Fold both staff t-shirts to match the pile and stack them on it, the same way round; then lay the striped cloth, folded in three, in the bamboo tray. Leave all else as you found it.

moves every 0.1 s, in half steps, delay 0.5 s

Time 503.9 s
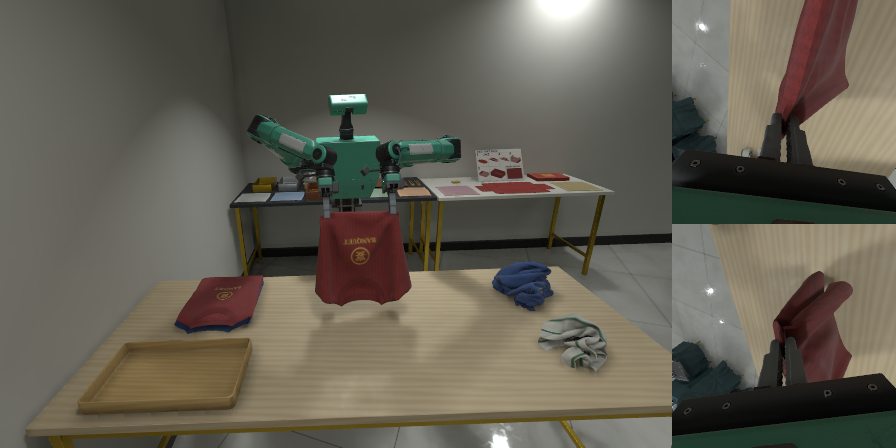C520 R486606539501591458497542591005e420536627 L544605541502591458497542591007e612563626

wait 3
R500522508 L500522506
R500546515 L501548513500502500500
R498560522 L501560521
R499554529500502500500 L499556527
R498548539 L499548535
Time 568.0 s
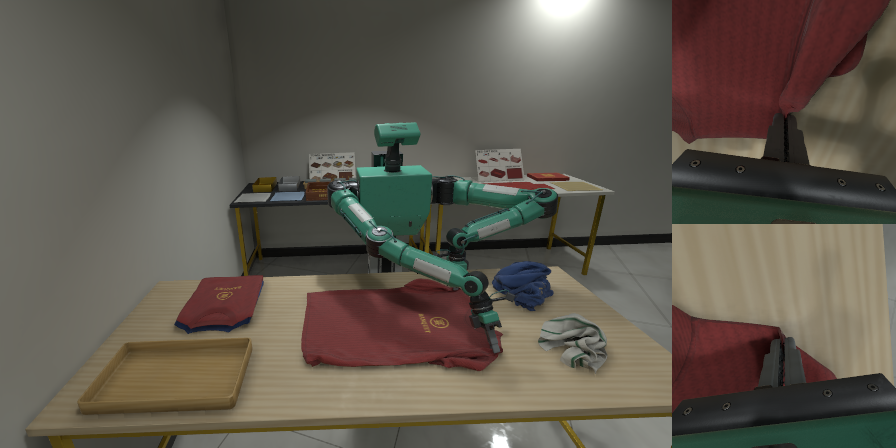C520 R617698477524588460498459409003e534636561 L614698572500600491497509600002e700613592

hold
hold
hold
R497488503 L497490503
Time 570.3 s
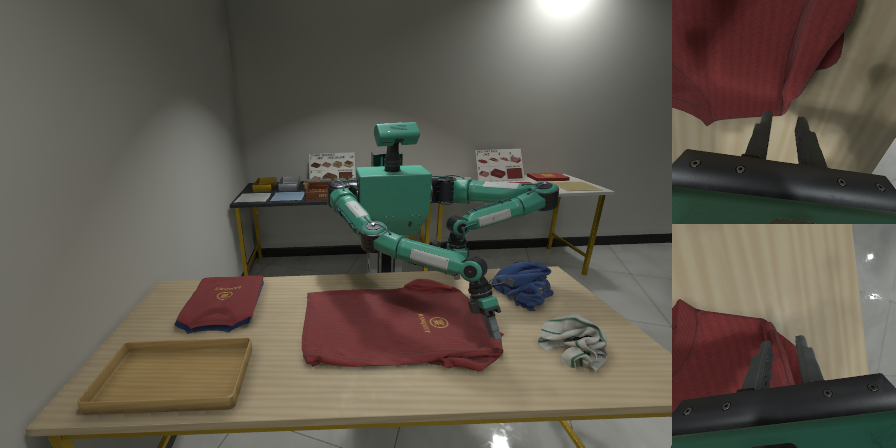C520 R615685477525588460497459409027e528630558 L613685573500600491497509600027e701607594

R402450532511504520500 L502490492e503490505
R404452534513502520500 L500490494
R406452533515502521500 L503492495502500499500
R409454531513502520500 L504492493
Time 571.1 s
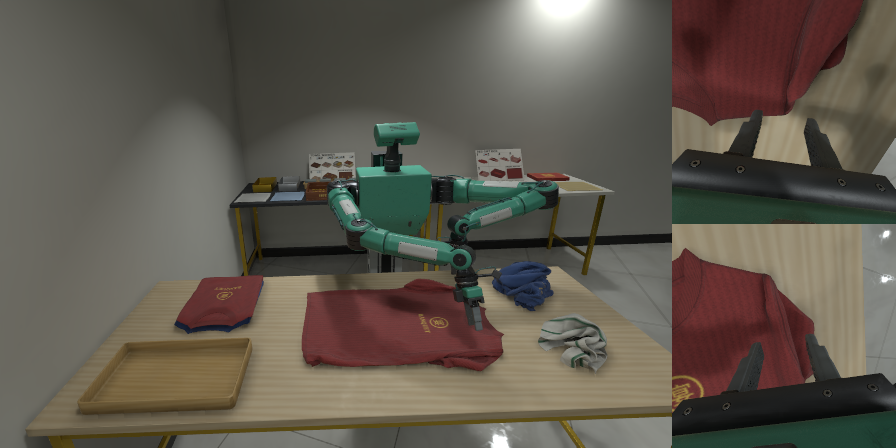C520 R600678481515593465500465406049e513624553 L614684572500600492497508600049e701605595

R398496524510500501500 L504492493
R398498524508500500500 L502492492502500501500
R400498525508500500500 L502492492
R400500525508500500500 L504492493502500499500
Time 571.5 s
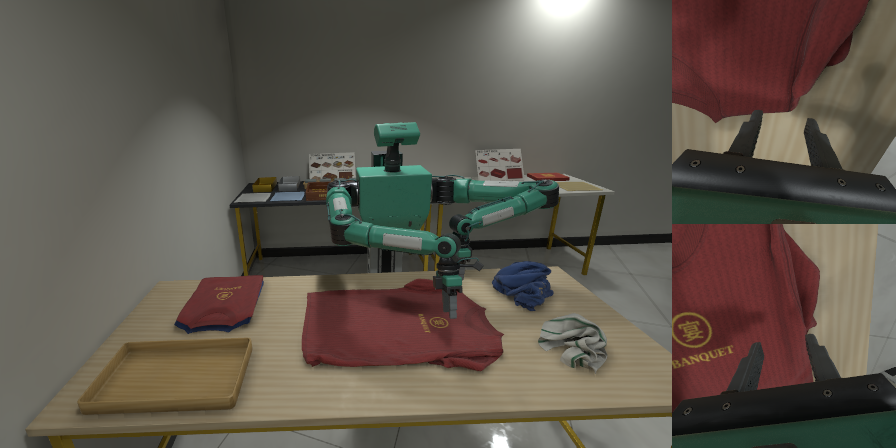C520 R579670488502597474503474403049e498619552 L615683569500600494497506600049e702605595

R400500525508500500500 L503490495
R400498525508500500500 L502490494502500501500
R400498525508500500500 L502492492502500501500
R400498525508500500500 L504492493
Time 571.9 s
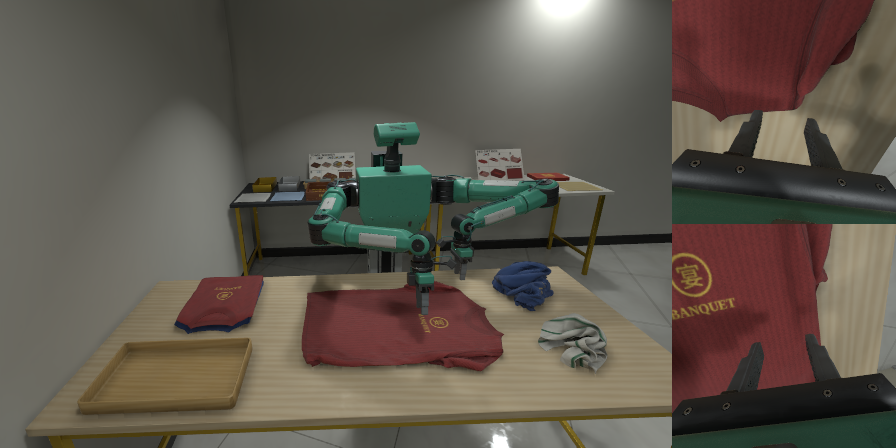C520 R558669493501598480503480402049e479619553 L616681567500600495497505600049e702604596

R400500525508500500500 L504492493
R400498525508500500500 L502492492502500501500
R400498525508500502500 L502492492
R401498523508500502500 L504492493502500499500
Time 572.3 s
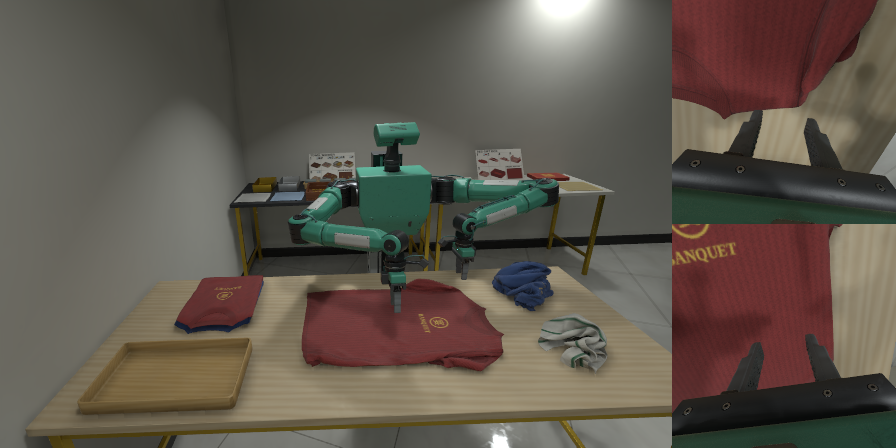C520 R538669497501599485503485401049e461620558 L617680566500600497497503600049e702604597

R403498523508500500500 L506492493
R403498523508500500500 L504492493502500501500
R402498525508500500500 L504492493502500501500
R409498523508500500500 L504492493
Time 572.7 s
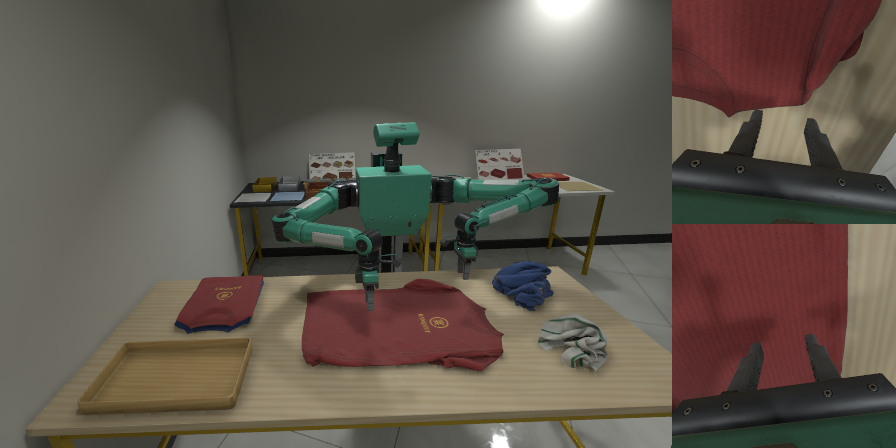C520 R517669502501600491503491400049e445620566 L618679564500600498497502600049e703603597

R442498515
R478498506
hold
hold
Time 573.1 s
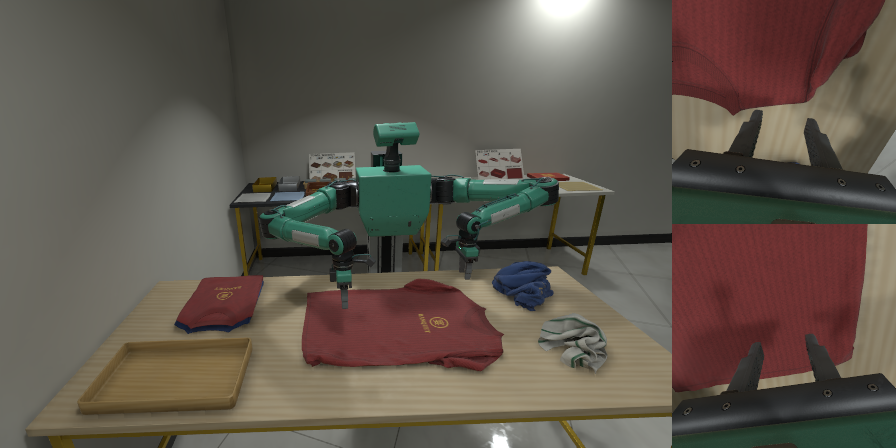C520 R497669507500600496503496400049e432620576 L619677562500600499497501600049e703603597

hold
hold
R501500502 L501498502
R504500501
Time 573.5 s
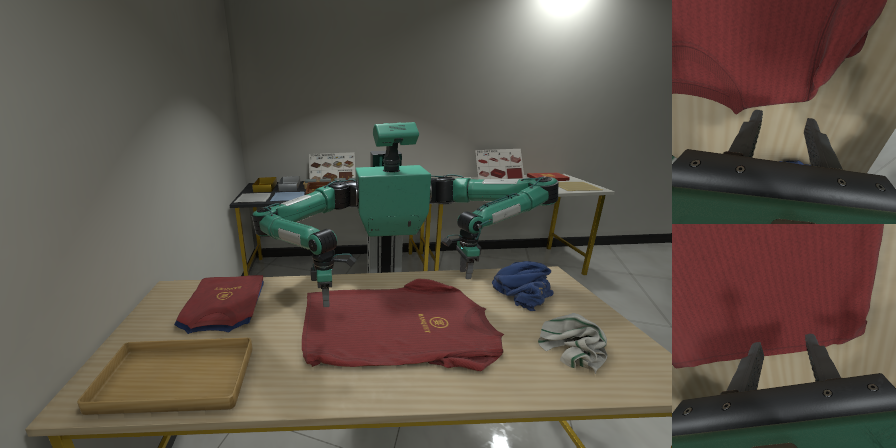C520 R484669510501600500503500400049e425620582 L619676561500600500497500600049e703602597

hold
R501498502
hold
hold
R491510525 L501510498
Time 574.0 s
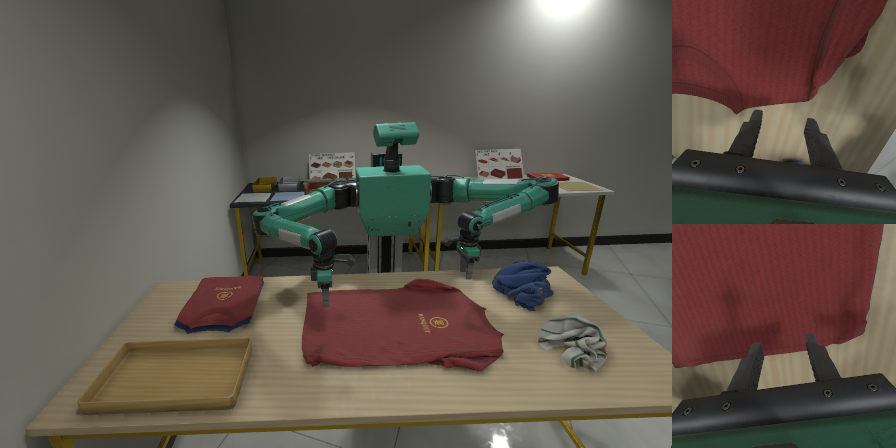C520 R484669509500600500503500400049e425620582 L619677561500600500497500600049e703602597

R481524547 L499522496
R476532558 L498526493e493506488
R476532558 L498526491
R476532558 L500526492
R477532556 L500528492
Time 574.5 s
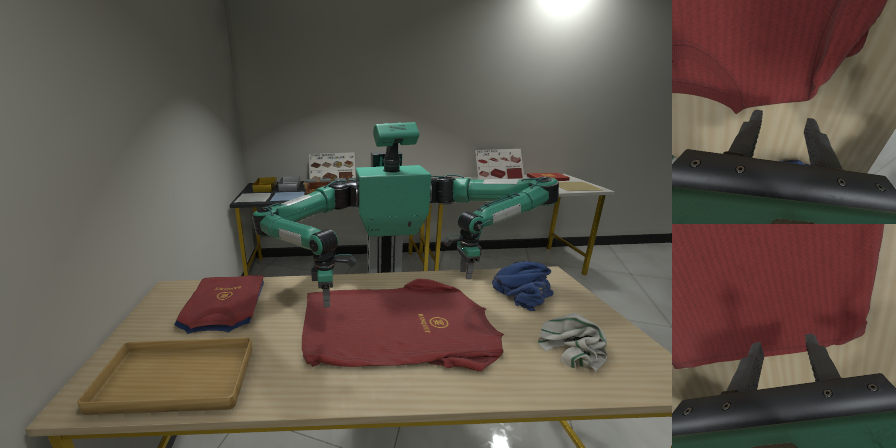C520 R484669509500600500503500400049e425620582 L619676561500600500497500600049e703602597

R479530556 L500526492
R479530556 L500526494
R476530558 L500526494
R476530558 L500526492
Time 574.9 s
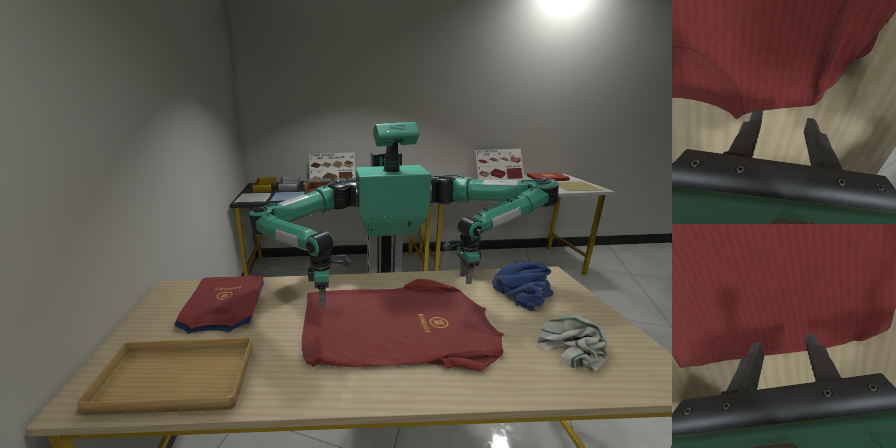C520 R480675520500600500503500400049e418622590 L619682559500600500497500600049e702604596

R478532558 L500526494
R479532556 L499528496
R479532556 L499528496
R480534553 L501528498
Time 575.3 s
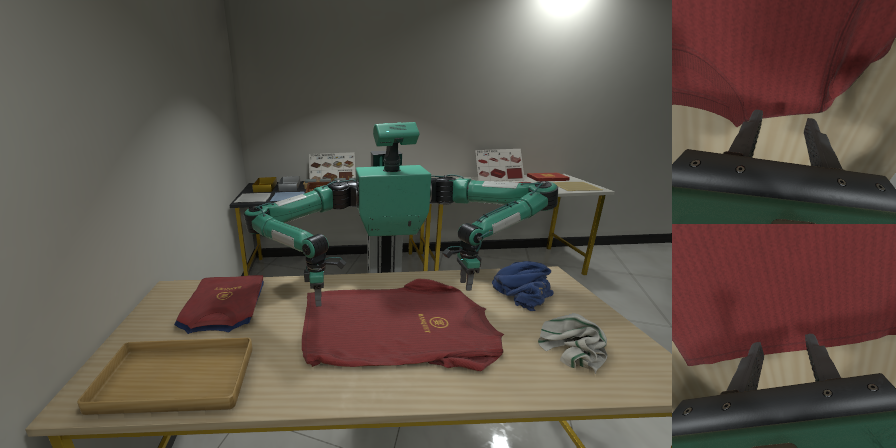C520 R475682531500600500503500400049e412624599 L619688557500600500497500600049e701607594

R486546538 L502526501e494506492
R492554521 L502526501
R498544508 L500524500
R499528504 L500522500
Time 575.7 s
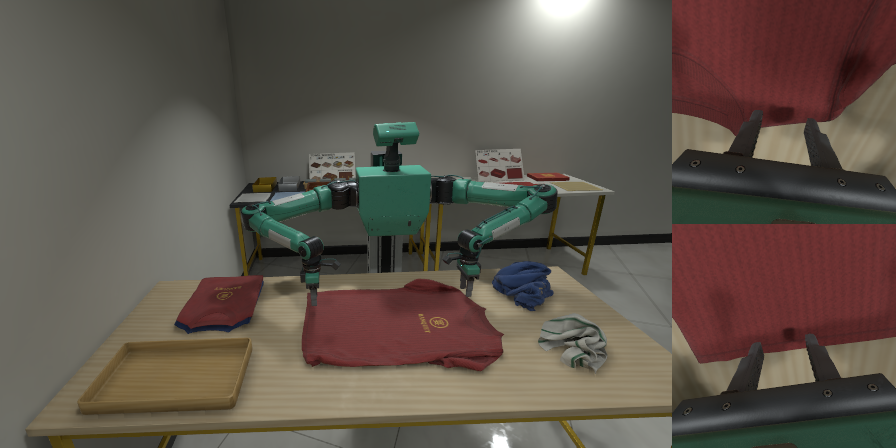C520 R470689543500600500503500400049e406625610 L619693556500600500497500600049e699610592

R499512502 L501512502
hold
hold
hold
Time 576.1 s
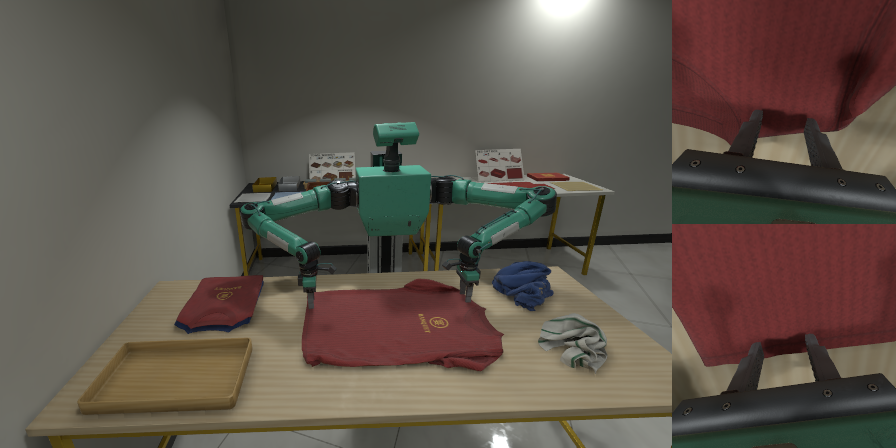C520 R467697550500600500503500400049e404626616 L619699555500600500497500600049e698611591

hold
R501504502500502500490 L501504502500500500490
R501504502500502500490 L501504502500500500490
R501504502500500500490 L499504502500500500490
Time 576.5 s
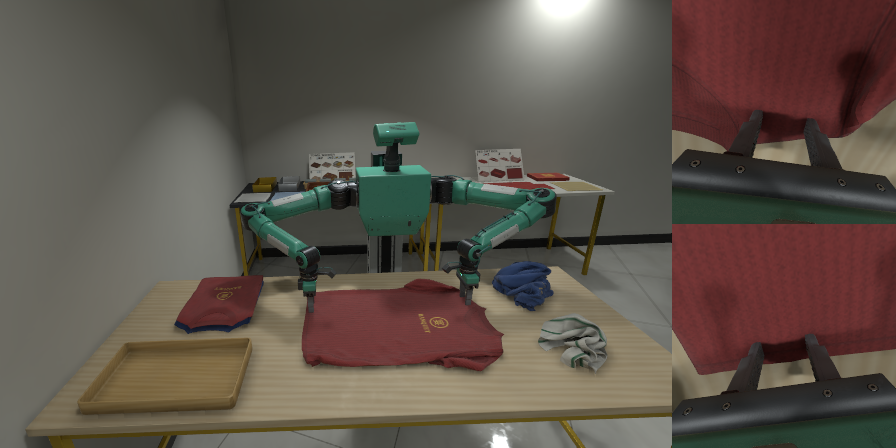C520 R467701551500600500503500400049e404627616 L619702555500600500497500600049e698613590

R500504500500500500490 L499504502500500500490
R500504500500500500490 L501504502500500500490
R499504502500500500490 L501504502500500500490
R499504502500500500490 L501504502500500500490
R501504502500500500490 L501504502500500500490
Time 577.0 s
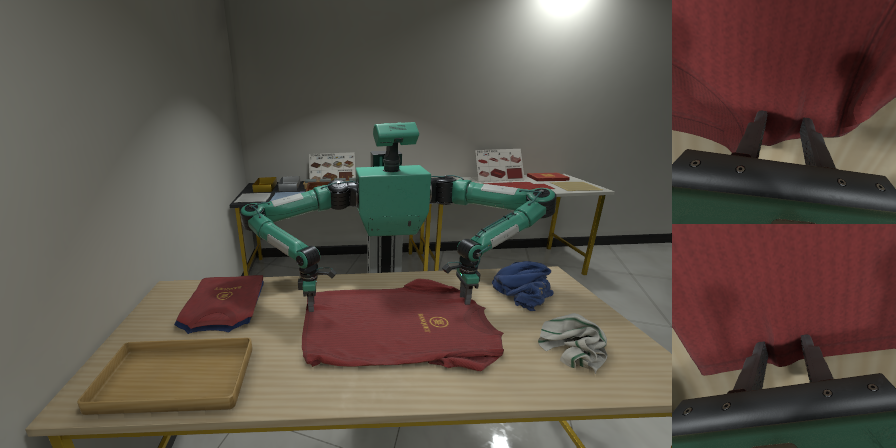C520 R467701551500600500503500400040e404627616 L619702555500600500497500600040e698613590

R501504502500500500491e502494494 L501504502500500500493
R501504502500500500494 L501504502501500498494
R499504502500500500495
L502504501500500500500
